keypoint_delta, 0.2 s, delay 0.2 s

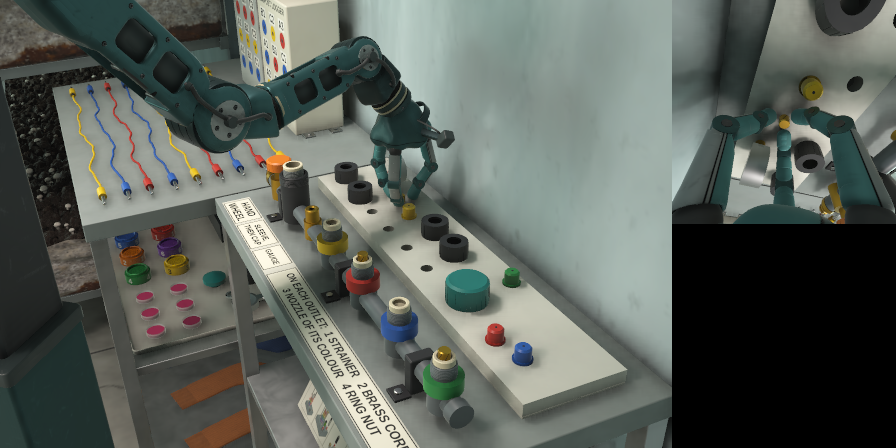R 79 569 1124, 0 100 0, -97 0 -24, 22, tips 0 -19 153, 16 9 152, -17 10 153. Base. Camera 1468, -2 48 87, 100 5 0

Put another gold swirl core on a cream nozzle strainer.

R500500500492500498509500503t500505500i497498501m505497500 B500500500
